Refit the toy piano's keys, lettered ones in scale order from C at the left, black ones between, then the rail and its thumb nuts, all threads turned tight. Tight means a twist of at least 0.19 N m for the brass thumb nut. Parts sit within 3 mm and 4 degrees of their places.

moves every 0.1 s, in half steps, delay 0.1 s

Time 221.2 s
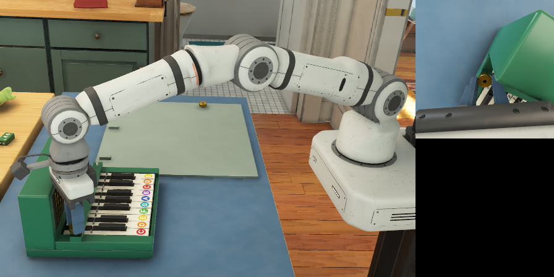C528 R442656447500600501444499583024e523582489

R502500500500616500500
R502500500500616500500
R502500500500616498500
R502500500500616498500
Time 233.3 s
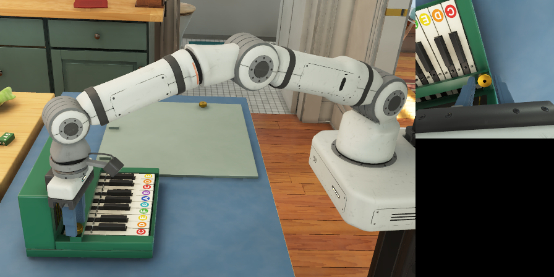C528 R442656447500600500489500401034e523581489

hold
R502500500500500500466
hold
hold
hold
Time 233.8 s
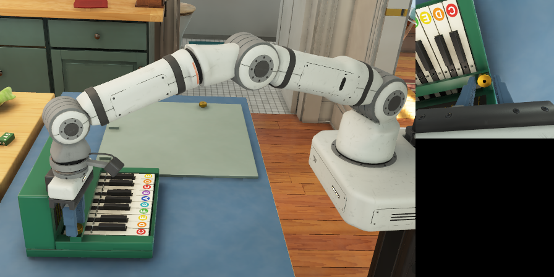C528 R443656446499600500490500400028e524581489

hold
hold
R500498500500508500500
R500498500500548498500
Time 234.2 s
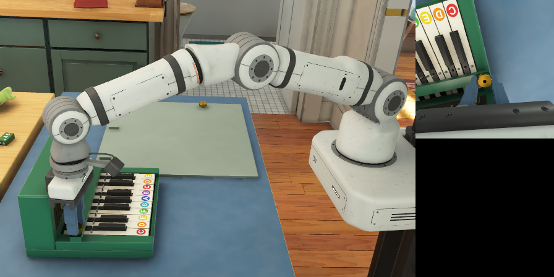C528 R443656447499600500490500401024e524581489

R500498500500590498500
R500498500500612500500
R500498500500616500500
R500498500500616500500
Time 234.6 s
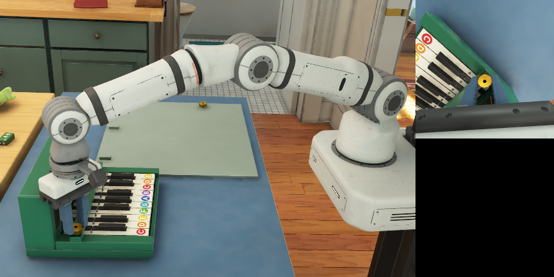C528 R443656447500600500432500427024e523582489

R500498500500614500500
R500498500500614498500
R500498500500616498500
R500498500500616498500
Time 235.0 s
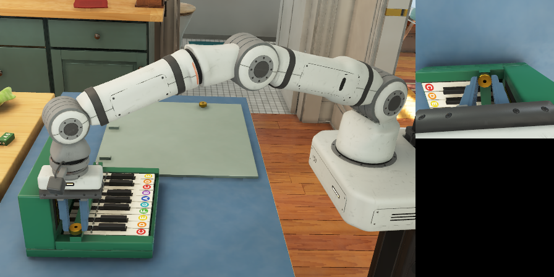C528 R442656447500600500400500491024e523581489

R500498500500616498500
R502498500500616498500
R502498500500616498500
R502498500500616498500
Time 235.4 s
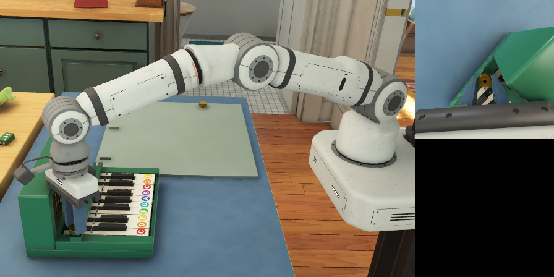C528 R442656447500600500435500576024e523581489

R502498500500616498500
R502498500500616498500
R502498500500616498500
R502498500500616498500
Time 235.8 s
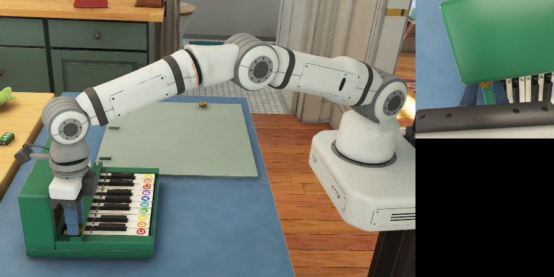C528 R442656447500600500514500599024e523582489

R502498500500616498500
R502498500500616498500
R502498500500616500500
R502498500500616500500
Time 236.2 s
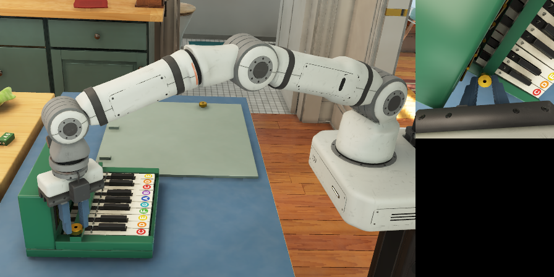C528 R442656447500600500583500555024e523582489

R502498500500616498500
R502498500500616498500
R500498500500616498500
R500498500500614498500
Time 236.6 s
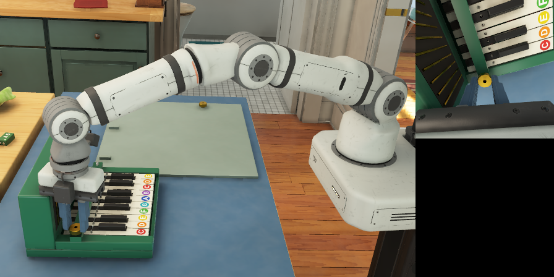C528 R443656447500600500597500474024e523581489

R500498500500608498500
R500498500500570498500
hold
hold
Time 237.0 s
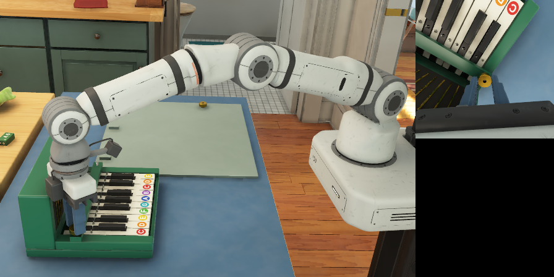C528 R443656447500600500564500423024e523581489

hold
R500498500500500500510
hold
hold
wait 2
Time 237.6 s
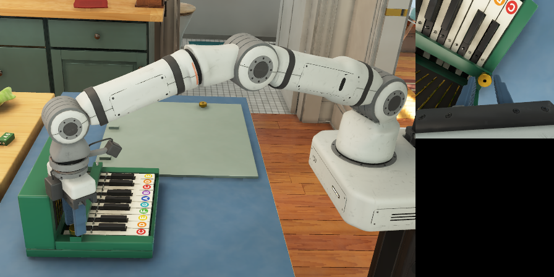C528 R442656447500600500563500423034e523582489

hold
R502500500500476500500
R502500500500434500500
R500500500498404500500
R500500500498394500500
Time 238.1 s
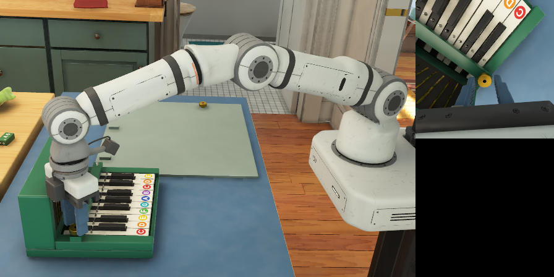C528 R443656447500600500578500438034e523582489

R500500500500394502500
R500498500500394502500
R502498500500392500500
R500500500500392500500
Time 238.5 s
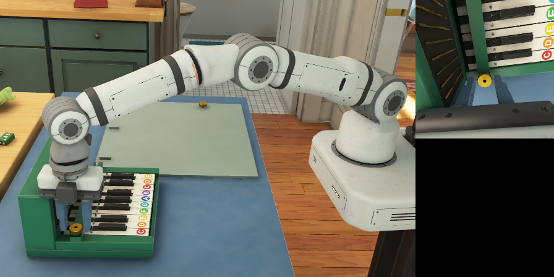C528 R443656446500600500599500510034e523582489

R500500500498392500500
R500498500498392500500
R500498502500394502500
R500500500500394502500
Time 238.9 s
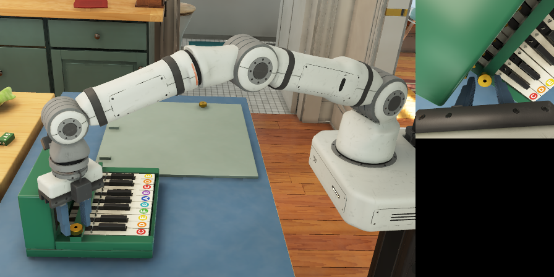C528 R443656447501600500562500578034e523582489

R502500500500416500500
R502500500500458500500
R500498500500488500500
hold
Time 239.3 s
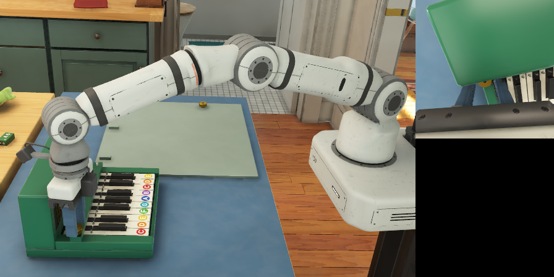C528 R443657447500600500510500599034e523582489

hold
R500500500500500500466
hold
hold
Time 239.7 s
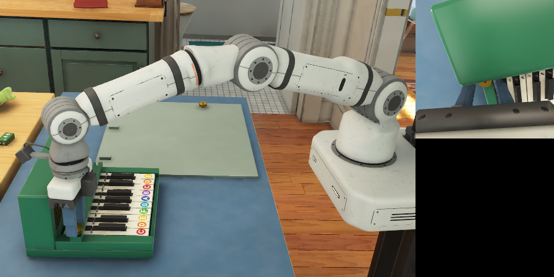C528 R443656447500600500510500600034e523582489

hold
hold
hold
R500500500500520500500
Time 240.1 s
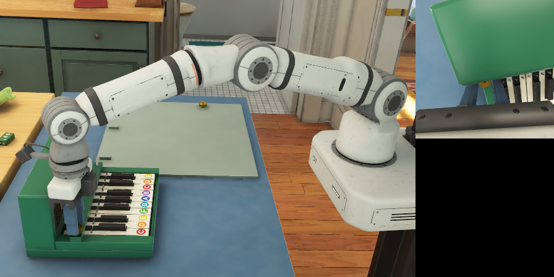C528 R443656447500600500509500600024e523582489

R500500500500554500500
R500500500500578500500
R500500500500586500500
R500500500500576500500
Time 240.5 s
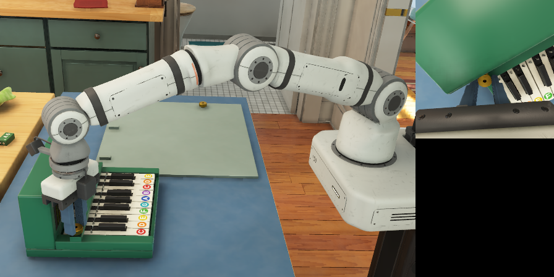C528 R443656447500600500548500588024e523582489

R500500500500556500500
R500498500500540500500
R500498500500536500500
R500498500500530498500
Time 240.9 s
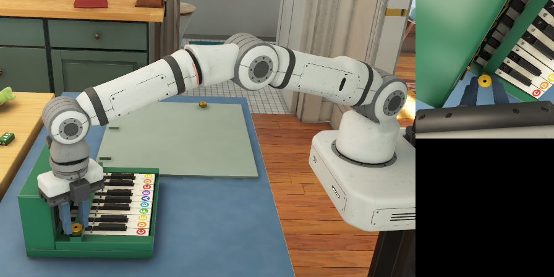C528 R443656447500600500576500565024e523581489

R500498500500522498500
R500500500500516500500
R500500500500494500500
hold
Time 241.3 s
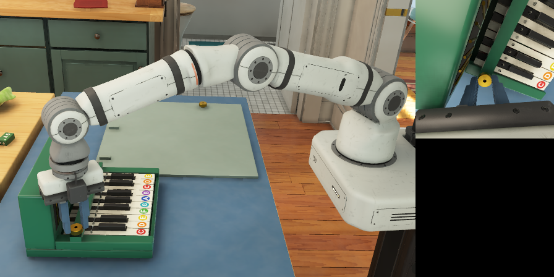C528 R443656447500600500586500551024e523582489

hold
hold
hold
R500500500500512500500
R500500500500524502500
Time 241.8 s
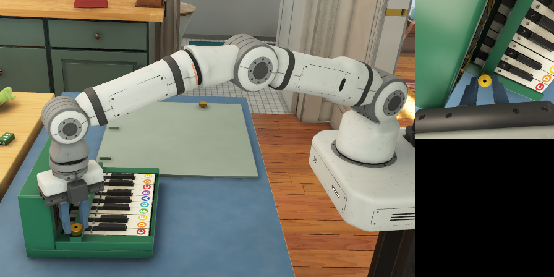C528 R443656447500600500584500554024e523582489

R500500500500520502500
hold
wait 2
R500500500500502500500
R500500500500508500500
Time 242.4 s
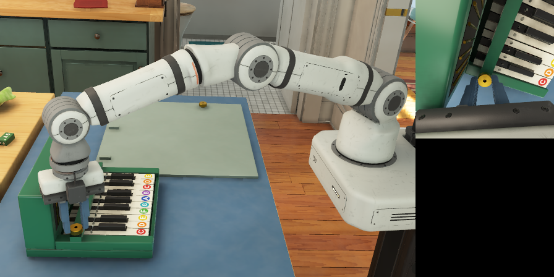C528 R443656447500600500589500546024e523581489

R500500500500516500500
R500500500500518500500
R500500500500512500500
hold
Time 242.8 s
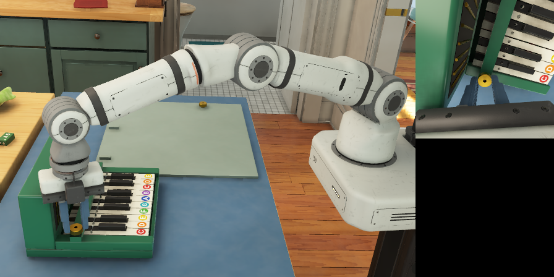C528 R443656447500600500592500539024e523581489

hold
hold
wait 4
R500502500500510500500
R500502500500518500500
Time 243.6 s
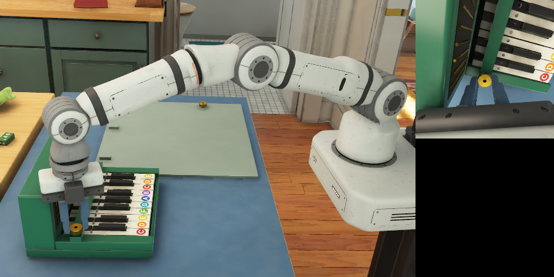C528 R443656447500600500593500537024e523582489

R500502500500516500500
hold
hold
R500502500500504500511
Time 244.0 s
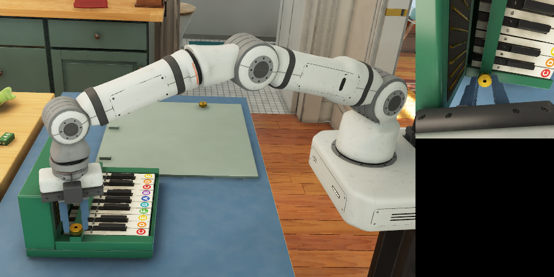C528 R442656447500600500595500531024e523582489

hold
hold
hold
hold
hold
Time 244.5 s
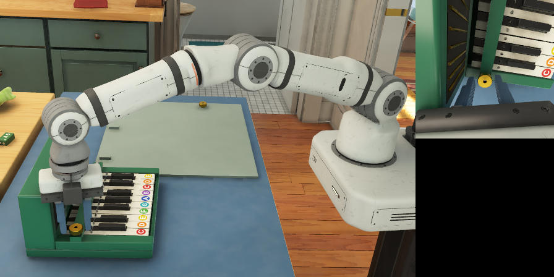C528 R442657447500600500596500529035e523582489

R502494500
R502476500
R500456504
R499450524
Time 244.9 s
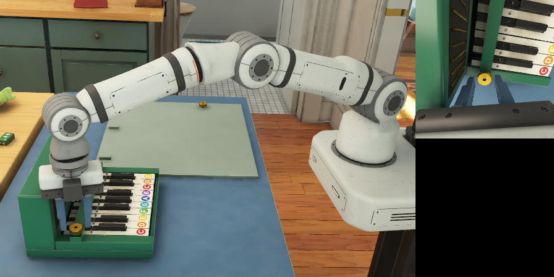C528 R443654447500600500596500529035e524581489

R500456550500502500500
R500472586500504500500
R499488614500504500500
R500498630500506500500
